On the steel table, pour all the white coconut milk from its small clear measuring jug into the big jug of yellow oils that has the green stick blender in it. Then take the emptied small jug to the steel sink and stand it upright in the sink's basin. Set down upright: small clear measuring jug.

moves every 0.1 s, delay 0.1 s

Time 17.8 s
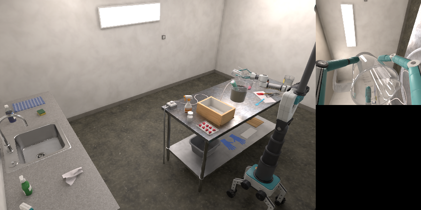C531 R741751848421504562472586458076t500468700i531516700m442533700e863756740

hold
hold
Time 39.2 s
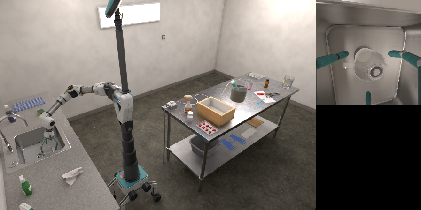C531 R243833611475596489404474490123t500439700i553530700m428541699e297727692

R524440516e508474532
R522450514e508480527
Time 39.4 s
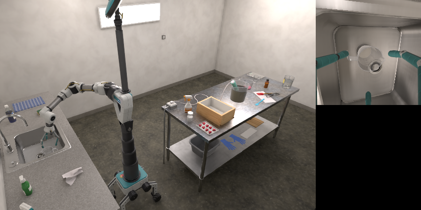C531 R247821614475596489404474490123t500439700i553530700m428541699e298721699

R518459511
R513471508
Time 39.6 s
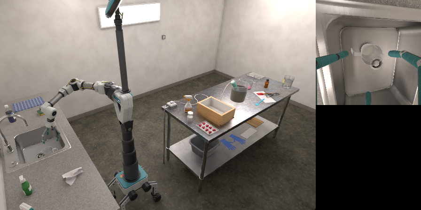C531 R251811617475596489404474490123t500439700i553530700m428541699e300716704

R509481504
R505490502
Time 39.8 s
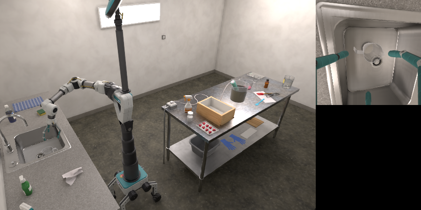C531 R253806619475596489404474490123t500439700i553530700m428541699e301714707

hold
hold
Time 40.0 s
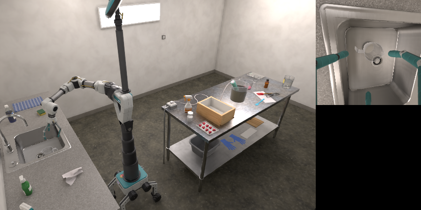C531 R254804619475596490404474490123t500439700i553530700m428541699e301714708

hold
hold
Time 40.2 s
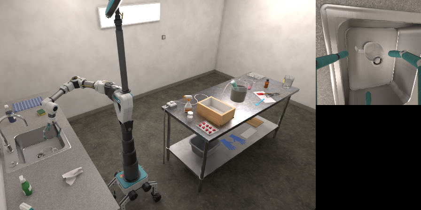C531 R254803619476596490404475490123t500439700i553530700m428541699e301714708

hold
hold
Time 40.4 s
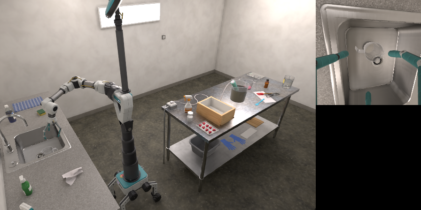C531 R254803619476596490404475490123t500439700i553530700m428541699e301714708

hold
hold
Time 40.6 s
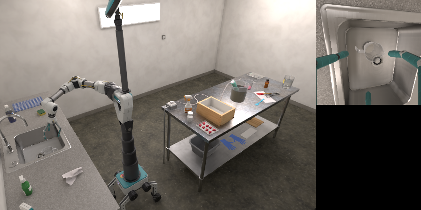C531 R254803619476596490404475490123t500439700i553530700m428541699e301714708

hold
hold
